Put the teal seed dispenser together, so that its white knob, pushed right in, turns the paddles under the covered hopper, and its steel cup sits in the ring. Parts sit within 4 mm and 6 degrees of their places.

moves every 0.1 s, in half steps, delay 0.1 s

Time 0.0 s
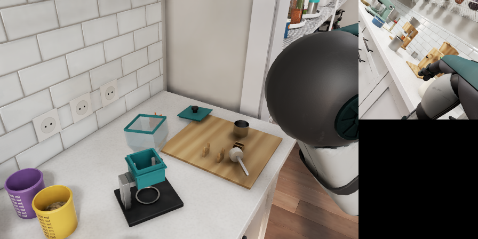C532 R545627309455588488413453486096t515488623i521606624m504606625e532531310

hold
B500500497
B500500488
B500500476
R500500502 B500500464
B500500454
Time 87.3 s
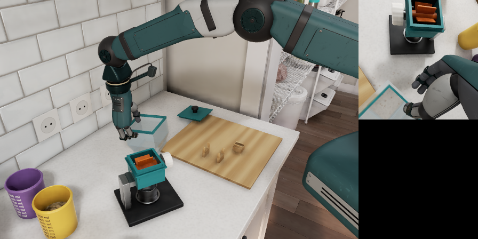C532 R469622437522580556477560423029t515525624i521569626m504569625e537534396

hold
R501516504
R503532511
R506544516
R506546516
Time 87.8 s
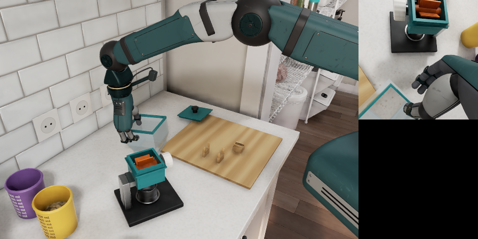C532 R469627438522580556477560423029t515525624i521569626m504569625e537537397

R505538514
R506528510
R503514505
R501504502
hold
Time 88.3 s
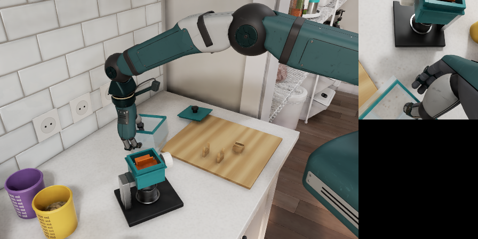C532 R470635441522580556477560423029t515525624i521569626m504569625e536542399

Rt500505500i500494500m500495500
hold
Ri500494500m500494500
Rt500504500i500496500m500496500
Rt500499500i500499500m500499500
Rt500504499i500496499m500498499
Rt500504500i500494500m500495500
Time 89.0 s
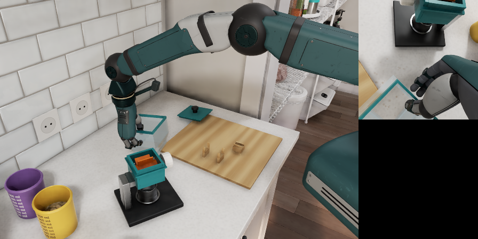C532 R470634441522580556477560423016t515530624i521562626m504562626e536542399

Ri500495500
Rt500503501i500495500m500495500
Rt500498500i500500499m500494499
Rt500502499i500497499m500499499
Rt501508498i500495499m500499499
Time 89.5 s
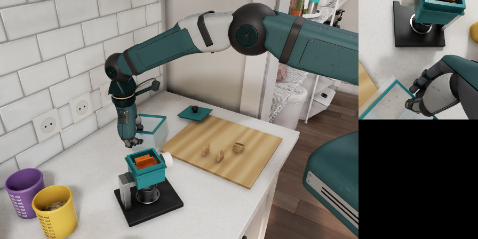C532 R470634441522580556477560423010t515531625i521557626m504557626e536542399

Rt501510497i499494498
Rt500508498m500499499
Ri499494498m500497499
Ri500496499m500496499
R500494500
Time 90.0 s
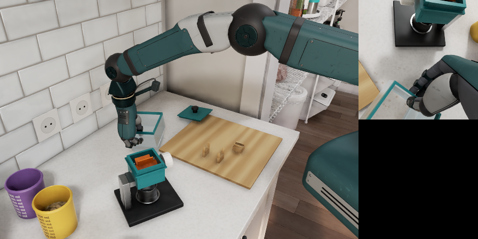C532 R470635441522580556477560423004t515536623i521554625m504557625e536542399

R500482500
R500472498
R500466498
R500466500
R500480500
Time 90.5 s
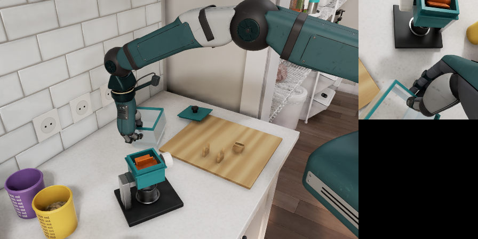C532 R470629441522580556477560423004t515536624i521554625m504555625e537539398

hold
hold
R499484496502506500500
R500466492501512502500
R500448484503520505500
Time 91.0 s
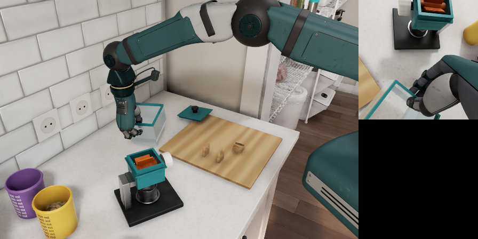C532 R470626441522580556475560424004t515536624i521554625m504555625e537537398

R498436473503526505500
R495426460502532507500
R496420448504536507500
R497420436502536509500
R497424429502536509500
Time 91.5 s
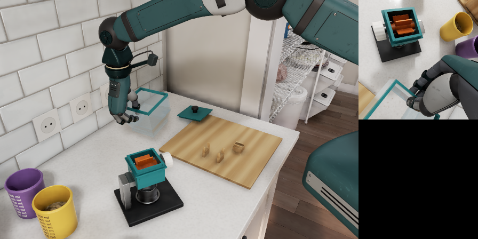C532 R470608432531580551453560435003t515536624i521554625m504555625e541522392

R495436420500534508500
R494448414500532510500
R494464408500530510500
R494480404498530510500
R497500411496526507500
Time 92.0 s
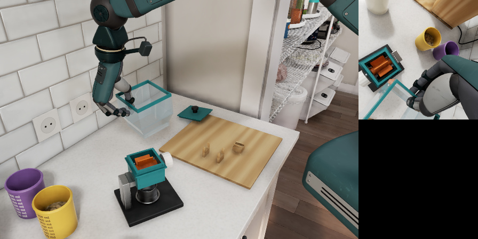C532 R468593409538584540430554453003t515536624i521554625m504555625e548506381

R496514423496522507500
R497520444496518507500
R499518463497514505500
R501512480
R500504492500502500500
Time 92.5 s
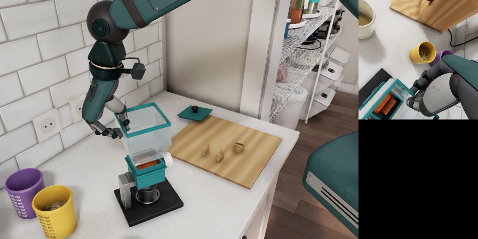C532 R468596391539587529418547467003t515536624i521554625m504554625e550502373

hold
hold
R502506500500498500500
R502512500502494500500
R502514500502494500500
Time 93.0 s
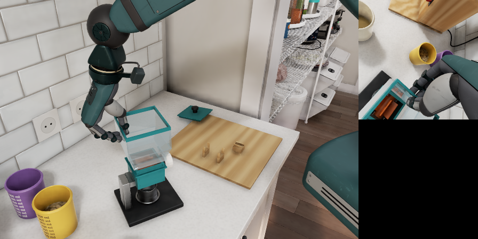C532 R468597389539588529418547467003t515536624i521554625m504554625e550502373

R504514499502494500500
R502510500
R500504502
R500506502
R502510500
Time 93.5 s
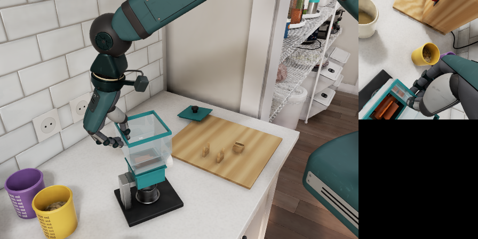C532 R468600389537588531419547464003t515536624i521554625m504554625e549503373

R501508504
R502502507
hold
R501500502
hold
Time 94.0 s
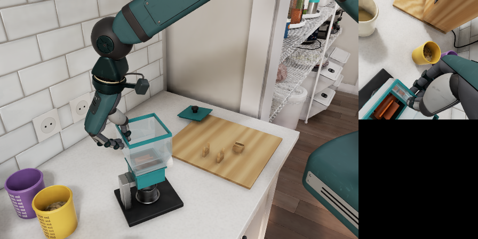C532 R468602390537588531419547464003t515536624i521554625m504554625e549503373

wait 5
R501500502
hold
hold
hold
Rt500502500i500498500m500499500
Rt501500500i500499500m500499500
Rt500498500i500502500m500502500
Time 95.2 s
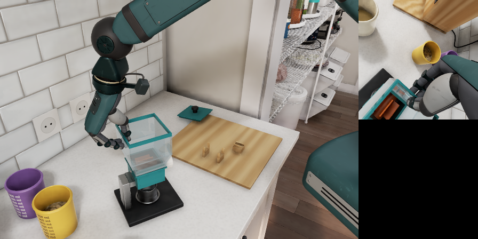C532 R468602390537588531419547464004t515535624i521554625m504554625e549503373

Rt500497500i500505500m500505500
Rt500494500i500511500m500510500
Rt500493500i500510500
Rt500498500i500506500
hold
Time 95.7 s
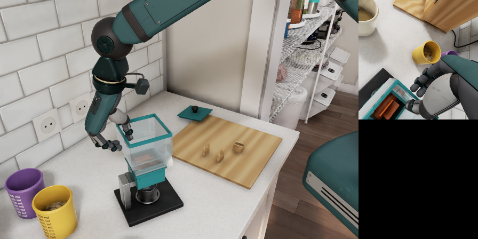C532 R468602391537587531419547464019t515529624i521563625m504563625e549503373

R500488500
R500470500
R502454500
R502446500
R500458500
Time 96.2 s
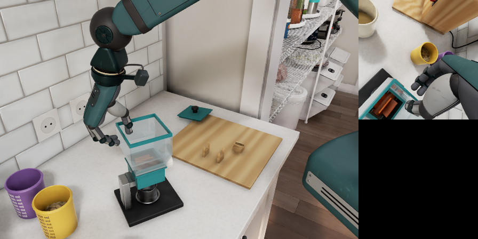C532 R468597391537588531419547464020t515529624i521564625m504564625e550501373

R500480500500500500500
hold
hold
R504482509500506502500t501499500m500501500
R509464523500512502500i500501500
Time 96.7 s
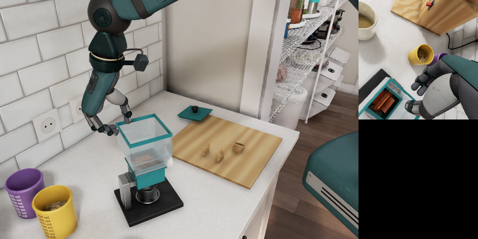C532 R468591391537588532419547464020t515529624i521564625m504564625e552500373

R520466554498520501500m500501500
R533482586498530501500t500498500i500502500m500502500
R538502606498538501500
R542516615497540503500t500498500i500502500m500502500
R544524618497542503500
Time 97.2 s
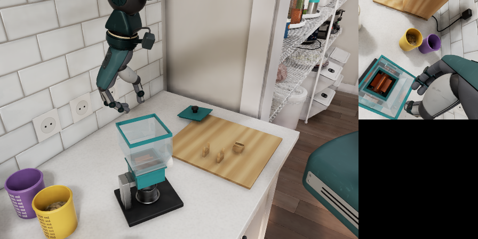C532 R474586407541589521412545483024t515527624i521566625m504566625e557496379

R544530616497542503500t500498500i500502500m500502500
R544536616497540503500m500501500
R544538616499538504500t500498500i500502500m500502500
R544540616499538504500m500501500
R544542614499540504500t500498500i500502500m500502500
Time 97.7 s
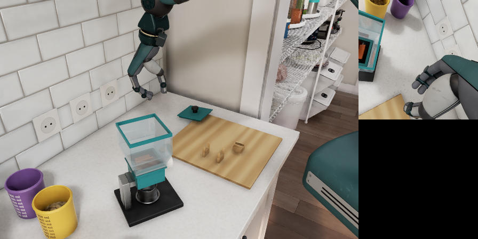C532 R486594438543590502411542517028t515525624i521569625m504569625e560500393

R543544611499538504500m500501500
R543546611499536504500t500498500m500502500
R545546612499536506500i500501500m500501500
R545548610501536506500t500498500i500502500m500502500
R546550608501536506500m500501500
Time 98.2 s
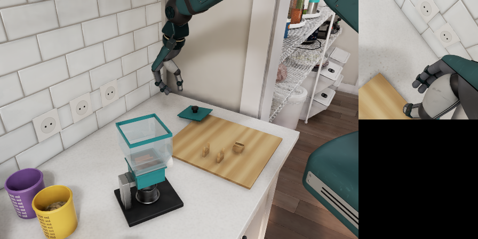C532 R497606467537592485421540547033t515523624i521571625m504571625e561510409

R546552608499536504500t500498500i500502500m500502500
R544556607499534504500m500501500
R543558603501532506500t500498500i500501500m500502500
R543560595501530506500m500501500
R539558584501526504500i500501500m500501500
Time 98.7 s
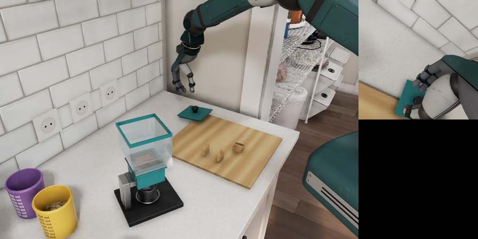C532 R509621495526593473439538570037t515521624i521573625m504573625e564528426

R529552558501520504500
R519544533501512502500
R507524514501506502500
hold
hold
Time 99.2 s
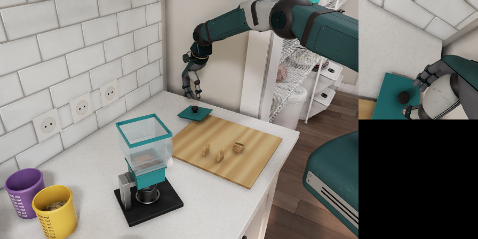C532 R515633509519593469451536579039t515520624i521574625m504574625e567545433

hold
hold
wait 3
R499516496
R501534494
R504544493
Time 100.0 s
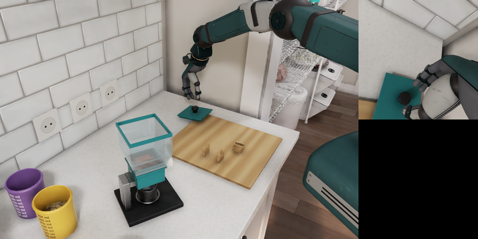C532 R515636508519593469451536579039t515520624i521574625m504574625e567545433

R504546493
R504540493
R504528493
R504514493t501504500i500498500m500499500
R506506491t500502500m500498500
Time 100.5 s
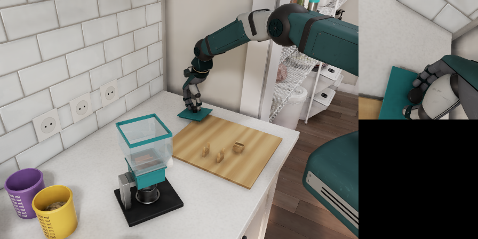C532 R516646506519593469451536579039t515520624i521574625m504574625e566549434

R504500493t501504500i500498500
Rt501508499i500495499m500496499
Rt500499500i500500501m500499500
Rt500500501i500498500m500497500
R502500500t500501500m500499500
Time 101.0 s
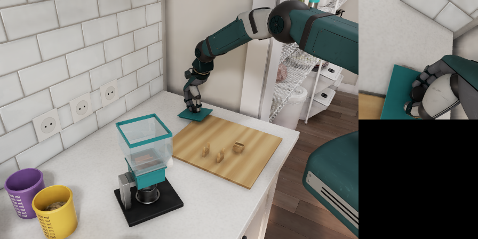C532 R516646505519593469451536579030t516525624i521570625m504571625e566547433

Rt500508499i500496499m500497499
Rt501513497i500492498m500496499
R500500500t500507498i500495499m500497499
R497500503t500506498i500496499m500497499
R497502505
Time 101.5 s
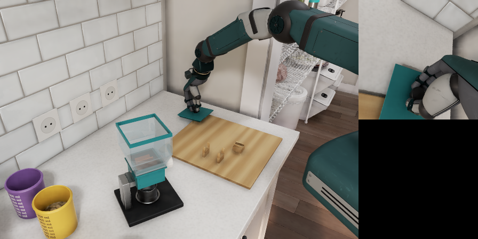C532 R517646505519593469451536579019t516532623i521565624m504568624e566547433

Rt500506499i499495499m500497500
hold
Rm500496499
R500496500t501507498i500494499m500496499
R500486500
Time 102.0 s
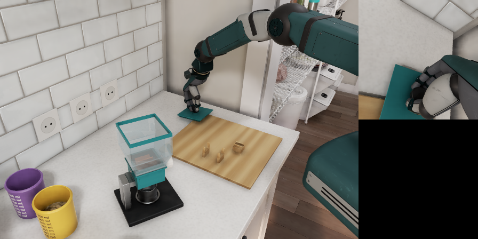C532 R516646506519593469451536579018t516533623i521564624m504566624e566549434

R500472500t501508498
R500464500m500496499
R500466500
R500480500t500509498
hold
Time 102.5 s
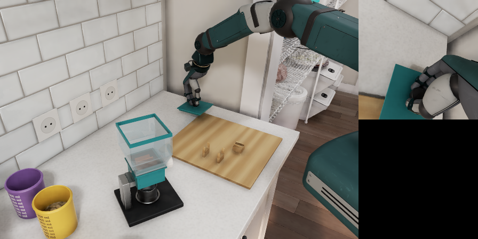C532 R516639506519593470451536579017t516533623i521564624m504566625e567543433

hold
R500498500
R500496498
R498480491500496500500t500506498i500496499
R494460482500494500500t500505499i500497500
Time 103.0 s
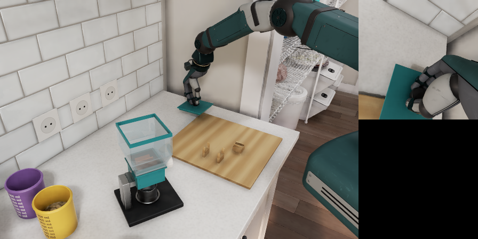C532 R516638506519593469451536579017t516533623i521564624m504566625e567543433

R489438462502490499500t500504499
R481422444502486499500t500503499i500498500m501497500
R476416428502482499500
R472416419500480498500i500499500
R469418414500480498500m500498499
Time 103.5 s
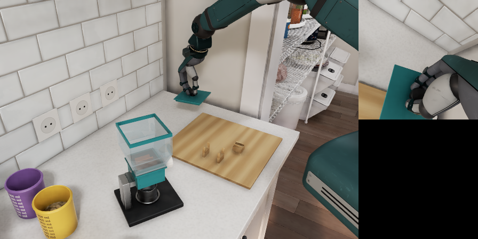C532 R512620492523594474441534573018t515531624i521563625m504566625e566523424

R468422410500478498500
R469426406500476498500t500503499
R468430404500476498500
R466434401500476498500
R465438399500474498500
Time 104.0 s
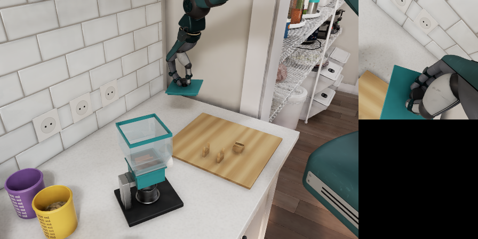C532 R504600468529594482427534559018t515531624i521564625m504566625e568503408

R464442395502472499500
R462448392502472499500
R463454390500470498500
R461458388500470498500
R460464385502470499500
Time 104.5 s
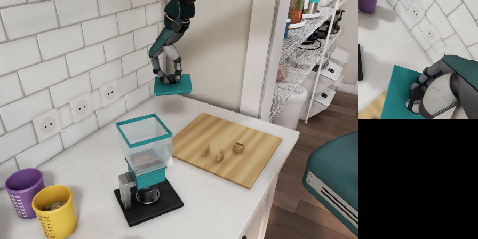C532 R495585440533594493414534539018t515531623i521564625m504566625e570491391

R460470383502468499500
R461480381502468499500
R461490381502468499500
R464502386502468500500
R467514397502472500500
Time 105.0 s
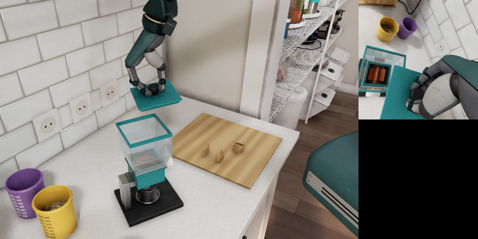C532 R485580410534594505406533512018t515531623i521564625m504566625e571487379

R475524424500480500500
R485530453500488500500
R492520475500494500500
R496506491
hold
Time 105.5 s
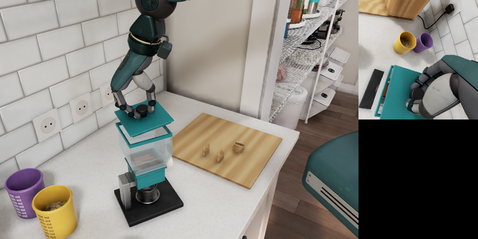C532 R481585396533594511406533499018t515531623i521564625m504566625e568488374

hold
R500506498500502502500
R500512498499502504500
R499516498499504504500
R499516498499504504500
